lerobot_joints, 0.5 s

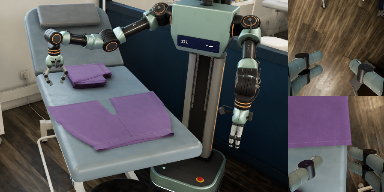R joints 47 43 52 29 -106 14, 537 -608 164, 0 0 -100, 77 -64 0, 39, tips 0 -29 145, 12 27 146, -12 27 146. L joints 54 12 57 7 -112 -5, 647 344 172, 0 0 -100, -100 -3 0, 39, tips 0 29 145, 12 -28 146, -12 -28 146. Torso joints 638. Base. Camera 1887 497 913, -82 -37 -43, -43 90 5
{"right_j1.pos": 46.8, "right_j2.pos": 43.4, "right_j3.pos": 52.3, "right_j4.pos": 29.3, "right_j5.pos": -105.6, "right_j6.pos": 13.9, "right_grip.pos": 31, "right_thumb_x.pos": 0.0, "right_thumb_y.pos": -28.8, "right_thumb_z.pos": 145.3, "right_index_x.pos": 11.5, "right_index_y.pos": 27.4, "right_index_z.pos": 146.2, "right_middle_x.pos": -11.5, "right_middle_y.pos": 27.4, "right_middle_z.pos": 146.2, "left_j1.pos": 54.2, "left_j2.pos": 11.9, "left_j3.pos": 57.4, "left_j4.pos": 7.4, "left_j5.pos": -111.7, "left_j6.pos": -5.1, "left_grip.pos": 31, "left_thumb_x.pos": 0.0, "left_thumb_y.pos": 28.9, "left_thumb_z.pos": 145.3, "left_index_x.pos": 11.5, "left_index_y.pos": -27.6, "left_index_z.pos": 146.3, "left_middle_x.pos": -11.5, "left_middle_y.pos": -27.6, "left_middle_z.pos": 146.3, "t1.pos": 638.1, "forward.pos": 0.0, "left.pos": 0.0, "turn_left.pos": 0.0}

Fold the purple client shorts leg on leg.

{"right_j1.pos": 47.1, "right_j2.pos": 43.5, "right_j3.pos": 52.6, "right_j4.pos": 29.2, "right_j5.pos": -106.1, "right_j6.pos": 13.9, "right_grip.pos": 31, "right_thumb_x.pos": 0.0, "right_thumb_y.pos": -29.1, "right_thumb_z.pos": 145.4, "right_index_x.pos": 11.5, "right_index_y.pos": 27.7, "right_index_z.pos": 146.3, "right_middle_x.pos": -11.5, "right_middle_y.pos": 27.7, "right_middle_z.pos": 146.3, "left_j1.pos": 54.5, "left_j2.pos": 11.8, "left_j3.pos": 57.5, "left_j4.pos": 7.3, "left_j5.pos": -112.2, "left_j6.pos": -5.0, "left_grip.pos": 31, "left_thumb_x.pos": 0.0, "left_thumb_y.pos": 29.2, "left_thumb_z.pos": 145.3, "left_index_x.pos": 11.5, "left_index_y.pos": -27.8, "left_index_z.pos": 146.2, "left_middle_x.pos": -11.5, "left_middle_y.pos": -27.8, "left_middle_z.pos": 146.2, "t1.pos": 585.4, "forward.pos": 0.1, "left.pos": -0.1, "turn_left.pos": 0.0}
